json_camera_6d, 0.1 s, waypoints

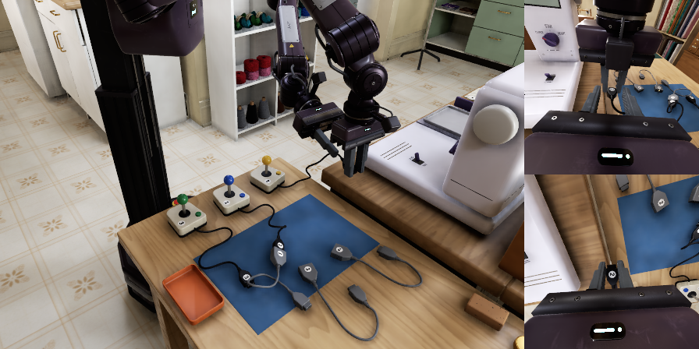R 202 -13 846, 4 83 55, -86 31 -41, 21. L 179 -60 865, 48 73 -49, -86 30 -41, 40. Camera 604, 1 -80 -60
{"right": {"position": [0.202, -0.013, 0.846], "rotation": [0.515, 0.459, -0.724, -0.856, 0.310, -0.413], "gripper": 0.021}, "left": {"position": [0.179, -0.060, 0.865], "rotation": [0.148, -0.618, -0.773, -0.863, 0.302, -0.406], "gripper": 0.040}}

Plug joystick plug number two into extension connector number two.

{"right": {"position": [0.199, -0.022, 0.851], "rotation": [0.510, 0.475, -0.717, -0.860, 0.304, -0.410], "gripper": 0.000}, "left": {"position": [0.180, -0.060, 0.865], "rotation": [0.143, -0.613, -0.777, -0.866, 0.302, -0.398], "gripper": 0.040}}
